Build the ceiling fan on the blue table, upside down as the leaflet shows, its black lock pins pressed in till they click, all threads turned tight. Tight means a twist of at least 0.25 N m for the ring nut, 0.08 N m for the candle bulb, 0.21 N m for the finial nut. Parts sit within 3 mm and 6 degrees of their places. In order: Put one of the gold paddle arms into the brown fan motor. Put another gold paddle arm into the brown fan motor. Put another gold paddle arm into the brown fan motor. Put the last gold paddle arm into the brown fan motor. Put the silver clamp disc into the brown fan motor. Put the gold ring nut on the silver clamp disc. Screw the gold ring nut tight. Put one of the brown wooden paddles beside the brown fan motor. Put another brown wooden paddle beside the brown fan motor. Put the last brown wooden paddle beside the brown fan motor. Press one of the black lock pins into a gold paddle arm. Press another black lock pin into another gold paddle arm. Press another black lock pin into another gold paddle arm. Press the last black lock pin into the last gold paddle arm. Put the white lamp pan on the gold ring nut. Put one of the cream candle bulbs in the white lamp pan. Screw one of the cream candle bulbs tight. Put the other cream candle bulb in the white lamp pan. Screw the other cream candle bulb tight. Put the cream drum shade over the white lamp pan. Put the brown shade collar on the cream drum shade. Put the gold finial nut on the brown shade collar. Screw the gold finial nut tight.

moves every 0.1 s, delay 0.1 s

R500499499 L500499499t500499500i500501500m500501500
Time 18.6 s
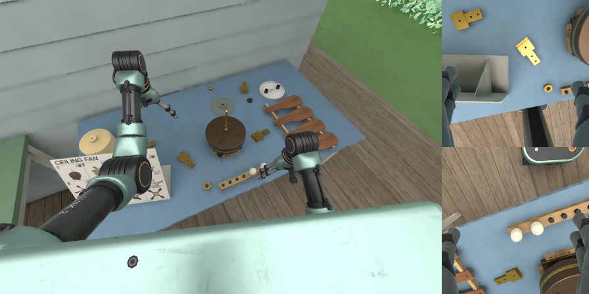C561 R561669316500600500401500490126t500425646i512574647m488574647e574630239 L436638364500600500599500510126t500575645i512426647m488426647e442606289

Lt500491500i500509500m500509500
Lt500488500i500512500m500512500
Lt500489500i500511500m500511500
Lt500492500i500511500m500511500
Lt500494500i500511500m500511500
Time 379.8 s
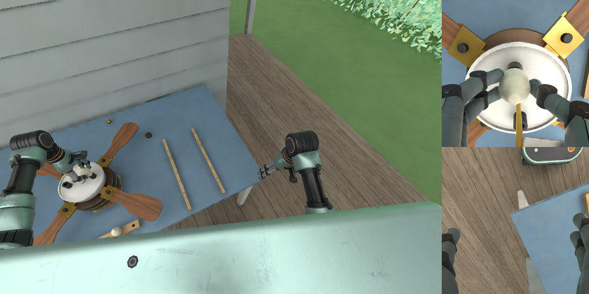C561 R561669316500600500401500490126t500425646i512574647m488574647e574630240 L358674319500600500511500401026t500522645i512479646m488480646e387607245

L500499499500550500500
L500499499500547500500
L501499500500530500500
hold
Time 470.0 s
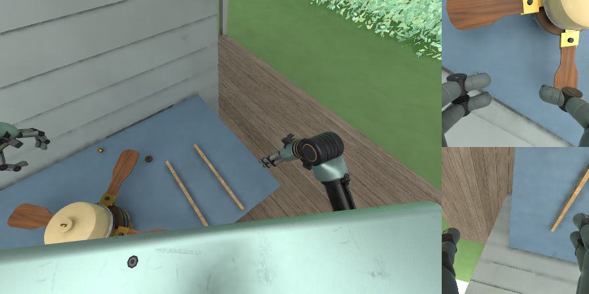C561 R555646330485587547429523433126t500425646i512574647m488574647e590625233 L349628315499600501466501406050t500534631i512467632m488467632e368580237

hold
R501501499 L501500499
R501505500e499506501 L501504500e501507501
R501510500e500512501 L501510500e500512501
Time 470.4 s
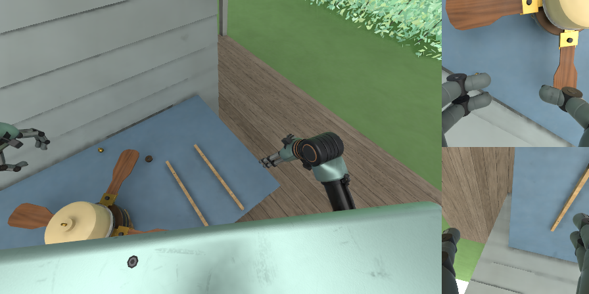C560 R555647330485587547429523433126t500425646i512574647m488574647e589625234 L349629315499600501466501406050t500534631i512467632m488467632e368580237

R501515499e501517501 L501515499e500517500
R501518499e500519500 L501518498e500520500
R501523499e498521499 L502522498e501523500
R501526499e497522497 L502525499e502525501
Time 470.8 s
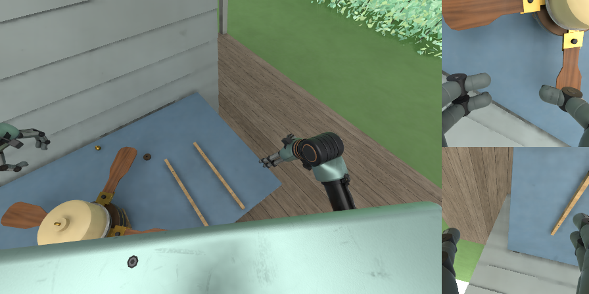C560 R555647330485587547429523433126t500425646i512574647m488574647e589625233 L349629315499600501466501406050t500534631i512467632m488467632e368581237

R501524499e498521498 L501523499e501524501
R501520499e499520500 L501519499e500521501
R501518499e500520501 L501516499e500519500
R501519499e500520501 L501517499e500520500
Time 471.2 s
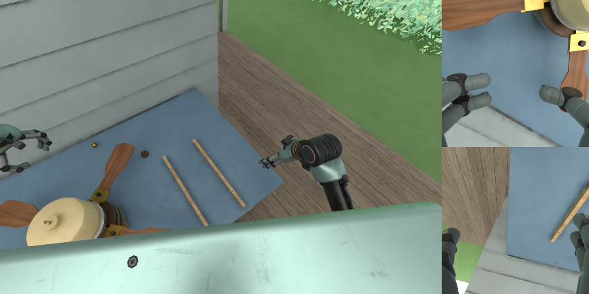C561 R555648330485587547429523433126t500425646i512574647m488574647e589625233 L349630315499600501466501406050t500534631i512467632m488467632e368581237

R501520499e500520500 L501519499e500521501
R501519499e500520501 L501518499e500521501
R501519499e500521501 L501519499e500521500
R501520499e499521501 L501520499e500521500
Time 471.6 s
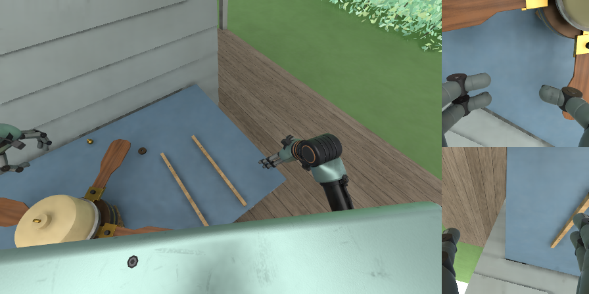C560 R555648330485587547429523433126t500425646i512574647m488574647e589625233 L349630315499600502466501406050t500534631i512467632m488467632e368581237

R501519499e500520501 L501519499e500521500
R501519499e500520501 L501518499e500520500
R501520499e500521501 L501518498e500521500
R501520499e500522501 L501519498e500521500
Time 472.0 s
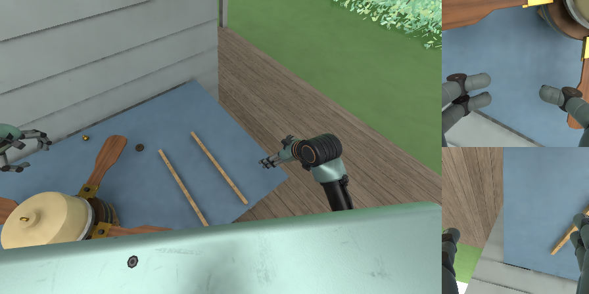C560 R555648330485587547429523433126t500425646i512574647m488574647e589625233 L349630315499600501466501406050t500534631i512467632m488467632e368581237

R501520499e500521501 L501519499e500522501
R501520500e500521501 L501519499e501522501
R501520499e499521501 L501519499e500521501
R501520499e500521501 L501519499e500521500
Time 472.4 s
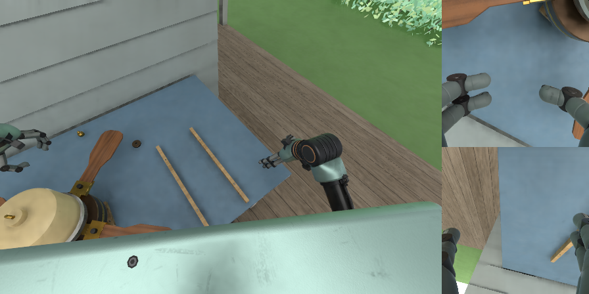C561 R555648330485587547429523433126t500425646i512574647m488574647e589625233 L349630315499600501466501406050t500534631i512467632m488467632e368581237

R501518499e500521501 L501518499e500521501
R501516499e501521503 L502515499e500520501
R501511499e502516503 L502510499e499515501
R501506499e501509502 L501505499
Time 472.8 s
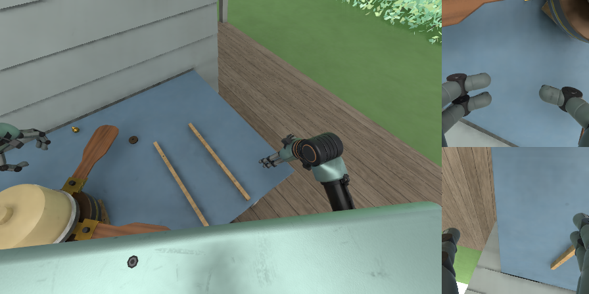C561 R555646330485587547429523433126t500425646i512574647m488574647e590625233 L349628315499600501466501406050t500534631i512467632m488467632e368580237

hold
hold
hold
hold
L497490505502493496500
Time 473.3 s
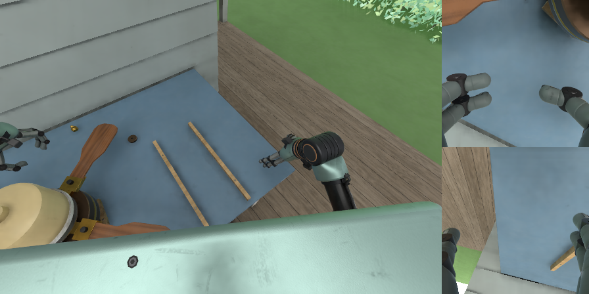C560 R555646330485587547429523433126t500425646i512574647m488574647e590625234 L349628315499600501466501406050t500534631i512467632m488467632e368580237

L492478512505486492500
L489467519508480489500
L487460525509476486500
L490461528509476484500
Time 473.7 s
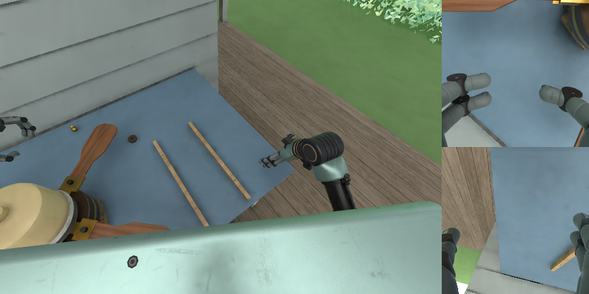C560 R555646330485587547429523433126t500425646i512574647m488574647e590625234 L344615323514598514495514401050t500534631i512467632m488467632e368579246

L495467532508478483500
L506475538504479484500
L519485544500479485500
L531498546495481489500
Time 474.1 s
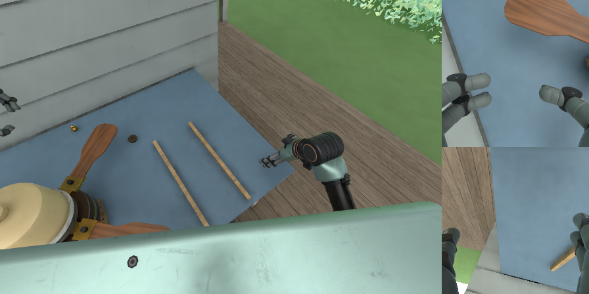C560 R556646330485587547429523433126t500425646i512574647m488574647e590625234 L347604340531591527532517407050t500534631i512467632m488467632e374577265

L539509543491484494500
L544517539489486499500
L547522535488487503500
L548525530489488506500
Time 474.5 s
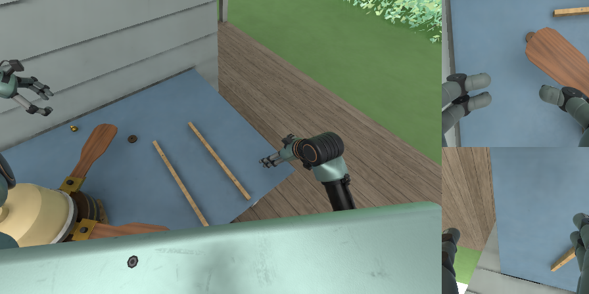C561 R555646330485587547429523433126t500425646i512574647m488574647e590625233 L365612358530594519552500415050t500534631i512467632m488467632e388580282

L547526526489488507500
L548530523490488509500
L550533520490489512500
L549537515491491514500
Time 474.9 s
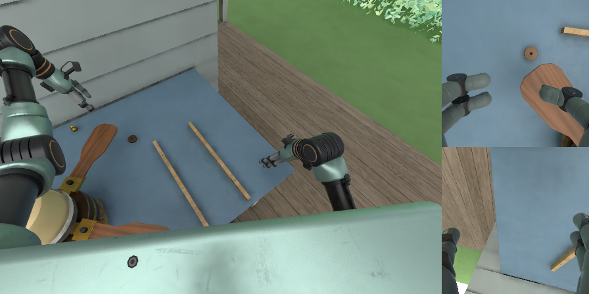C561 R555646330485587547429523433126t500425646i512574647m488574647e590625233 L386626368514599507567496426050t500534631i512467632m488467632e405588292

L545538509492493516500
L540546502492497519500
L531550494491502522500
L518551486490509522500
